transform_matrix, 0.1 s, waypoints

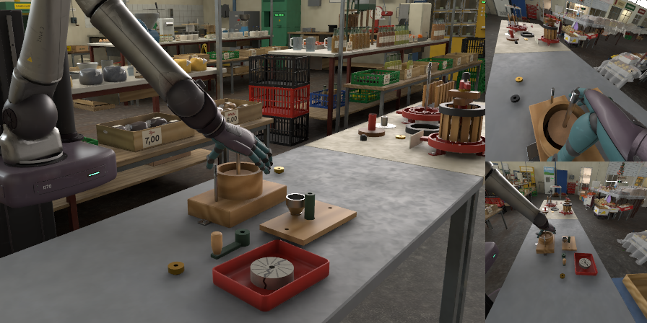R 424 304 107, -31 31 -90, 70 71 1, 96, tips 15 -19 118, 21 116 117, 4 115 121, -13 112 119, -28 108 100. Base. Camera 1155 -554 446, -62 74 -28, 77 64 -1
matrix: -0.642 0.701 -0.310 0.424 0.628 0.713 0.313 0.304 0.440 0.006 -0.898 0.107; gripper: 0.096; thumb: 0.015 -0.019 0.118; index: 0.021 0.116 0.117; middle: 0.004 0.115 0.121; ring: -0.013 0.112 0.119; little: -0.028 0.108 0.100
base: 0.000 0.000 0.000

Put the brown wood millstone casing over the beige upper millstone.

matrix: -0.641 0.702 -0.312 0.431 0.632 0.713 0.305 0.305 0.436 -0.002 -0.900 0.153; thumb: 0.015 -0.030 0.112; index: 0.021 0.124 0.111; middle: 0.004 0.126 0.112; ring: -0.012 0.123 0.111; little: -0.029 0.121 0.088
